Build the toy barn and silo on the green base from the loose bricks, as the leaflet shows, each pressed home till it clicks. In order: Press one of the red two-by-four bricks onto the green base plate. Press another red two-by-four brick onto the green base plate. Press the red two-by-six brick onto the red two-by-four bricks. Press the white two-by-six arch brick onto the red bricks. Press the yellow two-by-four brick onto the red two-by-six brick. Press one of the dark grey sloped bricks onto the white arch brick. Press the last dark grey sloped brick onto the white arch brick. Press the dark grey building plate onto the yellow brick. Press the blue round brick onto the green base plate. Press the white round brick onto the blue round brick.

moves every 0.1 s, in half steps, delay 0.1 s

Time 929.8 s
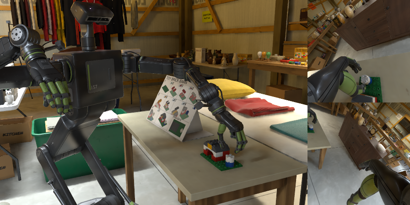C513 R431548444500600500577500436096t515488623i521606624m504606625r487607622l472604602e344532471 L571604494500600500424500565042t515482624i524425625m506425625r490460565l478461558e535538584

L483438478
L478434471
L480438472
L484448479
L488462486e488476480
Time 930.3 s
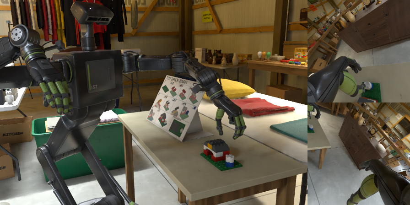C513 R431548443500600500577500436096t515488623i521606624m504606625r487607622l472604602e343532471 L567588488500600500424500565041t515481624i524425625m506425625r490460566l478461559e533531580

L494478494500500500500e493486485
Le497498494
hold
hold
hold
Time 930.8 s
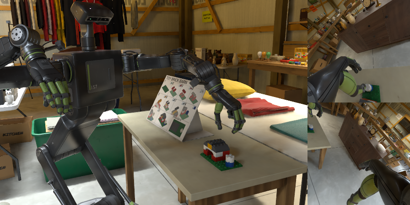C513 R431548444500600500577500436096t515488623i521606624m504606625r487607622l472604602e344531471 L566583486500600500424500565041t515481624i524425625m506425625r490460566l478461559e532528577

hold
hold
hold
hold
hold
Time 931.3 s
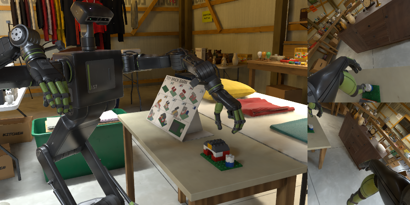C513 R431548444500600500577500436096t515488623i521606624m504606625r487607622l472604602e344531471 L566583486500600500424500565041t515481624i524425625m506425625r490460566l478461559e532528577

hold
hold
hold
hold
hold
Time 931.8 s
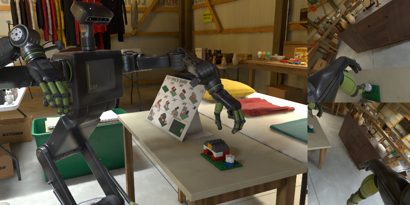C513 R431548444500600500577500436096t515488623i521606624m504606625r487607622l472604602e344531471 L566583486500600500424500565041t515481624i524425625m506425625r490460566l478461559e532528577

done
